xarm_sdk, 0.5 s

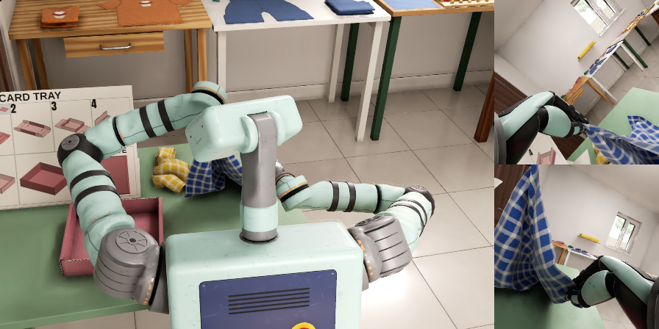R 556 -91 77, 53 37 -77, 85 -31 44, 0, tips 12 31 105, 17 41 105, 3 39 106. L 586 46 257, 37 -1 -93, -93 -1 -37, 0, tips 12 -38 104, 21 -39 105, 3 -38 105. Base. Camera -636 157 972, 81 -14 -57, -16 -99 3
right.set_servo_cartesian([556.3, -90.7, 77.1, 150.4, -28.3, 85.1])
right.set_gripper_position(0)
right.move_thumb(12.3, 30.9, 104.9)
right.move_index(16.6, 41.4, 105.2)
right.move_middle(3.5, 39.1, 105.5)
left.set_servo_cartesian([585.8, 45.8, 256.9, -158.4, -0.5, -89.5])
left.set_gripper_position(0)
left.move_thumb(11.8, -38.3, 103.9)
left.move_index(20.6, -39.2, 104.6)
left.move_middle(3.4, -37.8, 104.5)
base.move(0.0, 0.0, 0.0)

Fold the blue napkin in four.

right.set_servo_cartesian([540.8, -114.6, 125.2, 154.9, -22.6, 85.4])
right.move_thumb(14.0, 46.5, 99.2)
right.move_index(16.4, 31.8, 101.2)
right.move_middle(4.0, 33.8, 102.7)
left.set_servo_cartesian([564.7, 50.9, 275.2, -161.6, -0.4, -89.7])
left.move_thumb(14.0, -51.3, 98.5)
left.move_index(16.3, -30.0, 100.6)
left.move_middle(3.9, -34.0, 102.3)
